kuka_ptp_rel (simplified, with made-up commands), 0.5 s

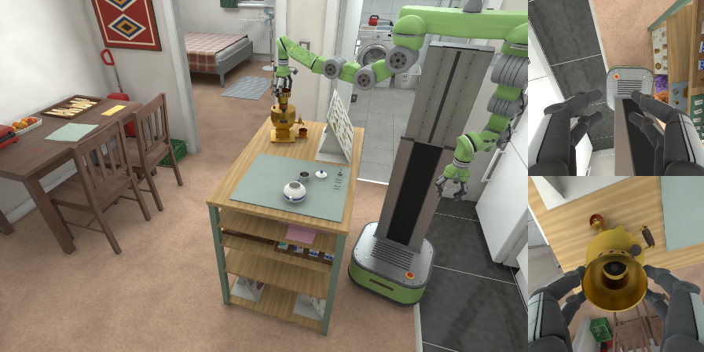R joints 94 51 34 25 126 141 31, 43 -806 1159, 0 0 -100, 100 -1 0, 77, tips 19 -49 147, 18 45 147, -18 44 147, -18 -48 146. L joints -20 -29 -3 140 128 138 -122, 238 132 936, 0 0 -100, 0 -100 0, 40, tips 18 28 146, 18 -28 146, -18 -28 146, -18 28 146. Torso joints 847. Base. Camera 1540 21 1794, -68 -44 -58, -53 85 -2

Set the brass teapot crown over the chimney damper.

R: PTP_REL {A1 -0.01, A2 -1.23, A3 3.31, A4 -0.95, A5 -1.77, A6 2.31, A7 -1.75}
R: GRIP(62.3)
L: PTP_REL {A1 0.02, A2 0.20, A3 0.41, A4 1.15, A5 -2.58, A6 3.49, A7 -2.59}
L: GRIP(39.9)
SET_torso({t1 -8.3})
